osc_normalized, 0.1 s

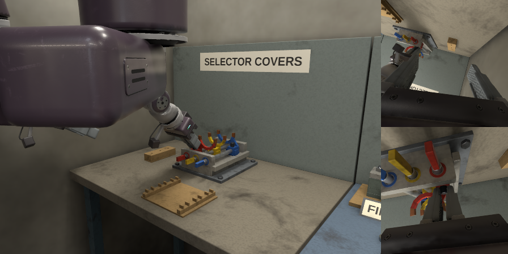R 571 -211 86, 58 -41 -70, 58 81 1, 12. L 471 93 145, 54 -66 -53, 72 68 -12, 94. Camera -311 -296 345, 97 10 -22, 11 -99 -1

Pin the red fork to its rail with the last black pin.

[-0.001, -0.002, 0.005, 0.005, -0.001, -0.005, 0.44, 0.000, 0.000, 0.000, 0.000, 0.000, 0.000, -0.99]
